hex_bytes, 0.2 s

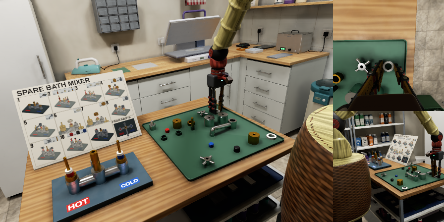R 218 459 974, 0 100 1, 89 0 47, 33. Base. Camera 486, -3 42 91, 100 7 0

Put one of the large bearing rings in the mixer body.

8017E374E800800800D60800800800
